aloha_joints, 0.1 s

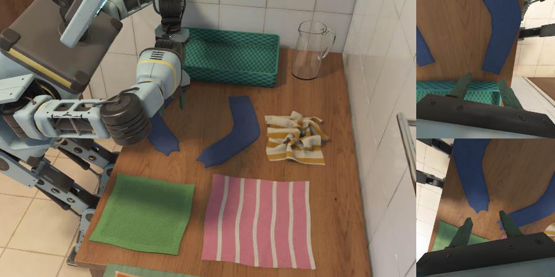R joints 141 18 -94 109 -74 86 -39, 422 -21 153, -1 -1 -100, 78 62 -1, 60. L joints 128 63 -76 136 104 -101 -28, 369 253 156, 1 0 -100, -97 22 -1, 60. Torso joints 294. Base. Camera 694 -1019 1021, -11 71 -70, 99 16 0
[2.235, 1.096, -1.318, 2.372, 1.812, -1.760, -0.495, 0.55, 2.469, 0.317, -1.638, 1.904, -1.285, 1.510, -0.673, 0.55, 0.294, 0.000, 0.000, 0.000]

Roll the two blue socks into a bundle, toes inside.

[2.203, 1.104, -1.332, 2.387, 1.773, -1.739, -0.505, 0.55, 2.448, 0.314, -1.654, 1.913, -1.311, 1.493, -0.666, 0.55, 0.294, 0.000, 0.000, 0.000]
